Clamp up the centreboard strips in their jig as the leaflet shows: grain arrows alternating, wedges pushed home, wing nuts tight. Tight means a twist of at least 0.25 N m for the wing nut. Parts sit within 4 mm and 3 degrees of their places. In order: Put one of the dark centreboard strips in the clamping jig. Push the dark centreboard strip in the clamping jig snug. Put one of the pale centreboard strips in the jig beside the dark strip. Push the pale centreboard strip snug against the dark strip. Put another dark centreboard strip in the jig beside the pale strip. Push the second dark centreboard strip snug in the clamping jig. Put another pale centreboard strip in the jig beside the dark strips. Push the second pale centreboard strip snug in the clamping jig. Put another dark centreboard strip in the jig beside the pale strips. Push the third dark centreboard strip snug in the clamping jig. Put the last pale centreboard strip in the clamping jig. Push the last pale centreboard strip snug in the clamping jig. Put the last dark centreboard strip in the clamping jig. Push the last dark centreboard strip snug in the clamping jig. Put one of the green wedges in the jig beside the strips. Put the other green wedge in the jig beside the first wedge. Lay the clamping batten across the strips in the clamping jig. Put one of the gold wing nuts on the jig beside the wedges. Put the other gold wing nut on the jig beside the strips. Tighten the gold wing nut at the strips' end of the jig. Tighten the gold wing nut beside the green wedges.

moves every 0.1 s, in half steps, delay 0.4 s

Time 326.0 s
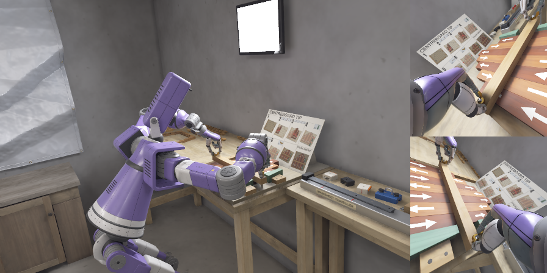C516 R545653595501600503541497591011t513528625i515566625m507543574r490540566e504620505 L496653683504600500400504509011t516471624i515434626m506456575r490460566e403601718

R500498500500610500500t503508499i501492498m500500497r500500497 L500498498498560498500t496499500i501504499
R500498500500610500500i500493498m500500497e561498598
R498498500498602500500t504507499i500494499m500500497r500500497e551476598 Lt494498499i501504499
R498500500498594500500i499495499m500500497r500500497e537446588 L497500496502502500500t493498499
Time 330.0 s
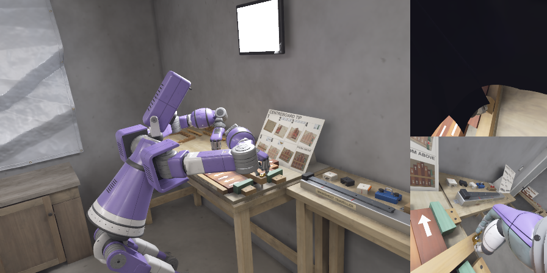C516 R546653595504600498587495451010t507528624i517564625m507544568r490542560e521610533 L497654683499600495534505594012t518472624i515434626m506456575r490460566e438614710

Rm500500497r500500497 Lt478491495
Rt508506500i499495499r500500497 Lt478491496i503514496
Rt508505500i499496499m500500498
Ri499497499 L496498501500508500500t477491495i503514496
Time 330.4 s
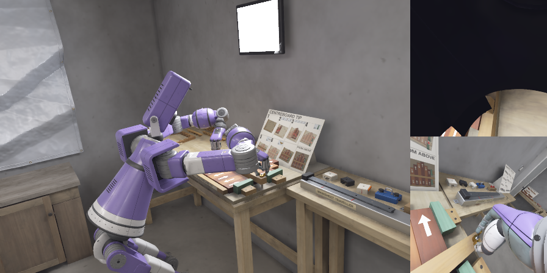C516 R546653595504600498587495451010t507529623i517564625m507544570r490541563e521610533 L497654683498600495546505589012t518472624i515434626m506456575r490460566e441614708

Rt508503500m500500501r500500501 L496500501500524500500t477490495e515490490
Ri498498499r500500502 L496500501502540500500e527476480
Rt508502500i498499499m500500503 L496498499502536500500i503515496
Rr500499502
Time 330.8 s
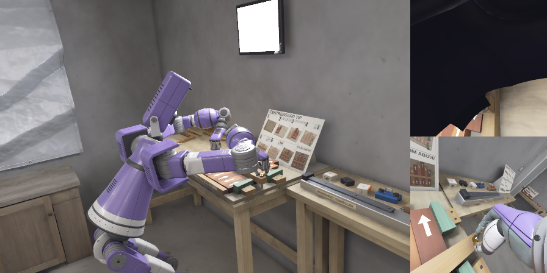C516 R546653595504600498587495451010t507529624i517564625m507544567r490541559e521610533 L497653683498600496553505585012t519472625i515434626m506457575r490460566e443614707

Rt508503500i498498499r500499502 L494500501t476491495
Rt508506500i499495499r500500501
R497498496500500502500t509509499i500492498m500500499r500501499 Lt476492495
R495498497500478500500t508505500i499496499r500500499 L494500501500484500500t474498495i503508497
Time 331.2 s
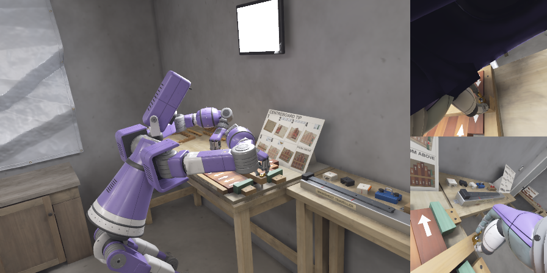C516 R546653595504600498587495451010t507528624i517564625m507543568r490541561e521609533 L497653683498600496565504576012t521472625i515434626m506457575r490460566e446611704

R495500497500448500500t507495501i498506500m499500502r500499502 L494500501500454502500t473505495i503501497
R495498497500430500500t506487501i498514501m499500505r500499504e468492430 L496498503500436500500t474510495i503496498e448498534
R498496498500428500500t505484500i499515500m500500502r500500504 L498496500500434500500t477511496i503493499
R500492498500442500500i499513500m500500502 L500488500500446500500t482512496i503491500
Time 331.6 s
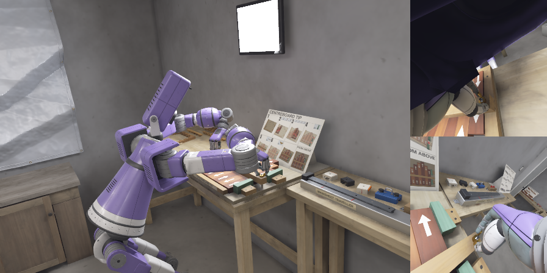C516 R546653595504600498587496452009t507529624i517564625m507544570r490541562e521609533 L497653682498600496566505575012t521472625i515434626m506457575r490460566e446611704

R500486500500456500500t501495500i500505500m500500502r500500501 L500486500500460500500t506506502i500491501
R500470500500470502500i500501500m500500502 L500470502500472500500t516502504i498493502
R498448498502474502500i500499500 L496450501500476500500t519500504i497495502
R485430480500466502500 L473428498502468500500
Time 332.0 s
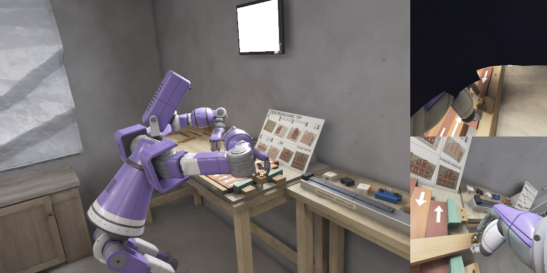C516 R545653595505600499599495491025t514519625i515575626m506543573r490540565e515609521 L497653683499600496531505595022t498480621i517431624m506456575r490460566e437611710

R467420456500456502500 L445420494502456500500e413460525
R453422442499450504500 L426422493504450499500
R451430440499452504500 L422432491504452501500
R463450453499462504500 L438452493502462502500
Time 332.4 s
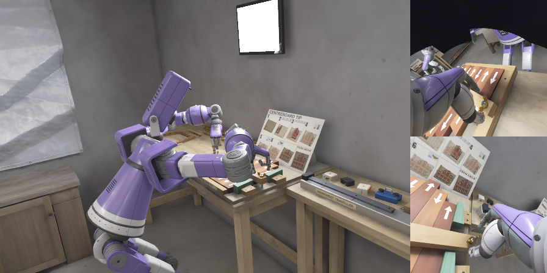C516 R545647595504600501599496516033t515514624i515580625m506543574r490540566e512609515 L496647683500600496508504600032t509486624i516421625m506456575r490460566e431609713

R477468467499474504500 L459468496500474502500
R487484482498486502500 L480484499500486500500
hold
R500500498500498502500
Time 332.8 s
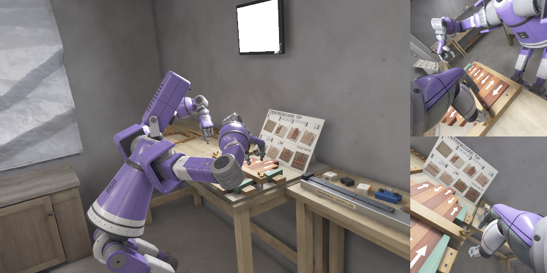C516 R537632584502600501588498547032t515514625i515580625m506543574r490540566e501609502 L483632681501600499475501597032t515486624i515420626m506456575r490460566e411602718

hold
L500500500
hold
hold
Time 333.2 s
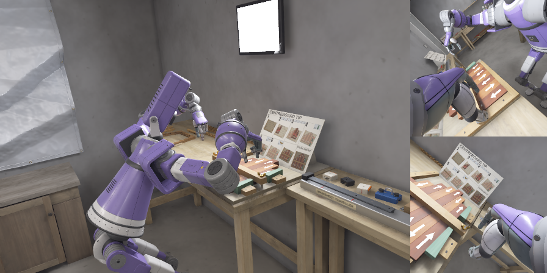C516 R533627580501600500582499558032t515514625i515580625m506543574r490540566e497610498 L478627681501600500463500593032t515486624i515420626m506456575r490460566e403602718

hold
hold
hold
hold
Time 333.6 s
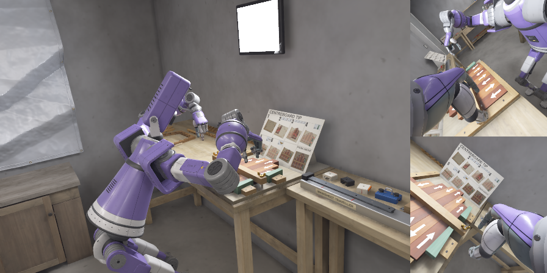C516 R533627580500600501581500558032t515514625i515580625m506543574r490540566e497610498 L478627681501600500463501593032t515486624i515420626m506456575r490460566e404602718

hold
hold
hold
hold
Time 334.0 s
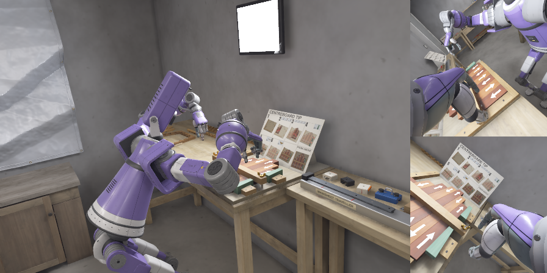C516 R534627580500600501582500558032t515514625i515580625m506543574r490540566e497610498 L478627681501600500463501593032t515486624i515420626m506456575r490460566e404602718

hold
hold
hold
hold
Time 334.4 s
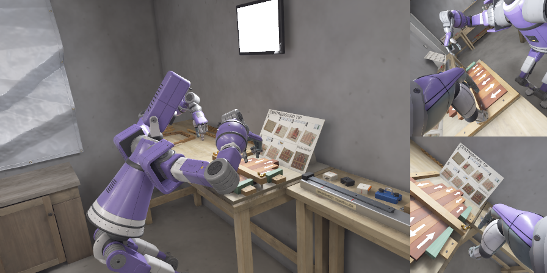C516 R534627580500600501582500558032t515514625i515580625m506543574r490540566e497610498 L478627681501600500463501593032t515486624i515420626m506456575r490460566e404602718

done
